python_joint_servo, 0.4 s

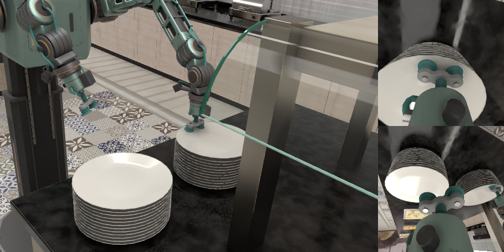R joints 143 -7 -1 111 -20 -6 -24, 584 -138 249, 38 27 -88, -58 81 0, 40. L joints 113 -4 2 69 2 -47 -1, 655 208 120, -5 2 -100, 8 100 2, 0. Torso joints 785. Camera 1382 -607 657, -61 66 -44, 70 71 8
right.servo_j([2.488, -0.126, -0.009, 1.929, -0.344, -0.109, -0.412])
right.gripper.move(0.040)
left.servo_j([1.971, -0.069, 0.031, 1.204, 0.031, -0.816, -0.023])
left.gripper.move(0.000)
torso.move(0.785)

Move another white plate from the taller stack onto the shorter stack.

left.servo_j([1.975, -0.075, 0.029, 1.224, 0.036, -0.777, -0.021])
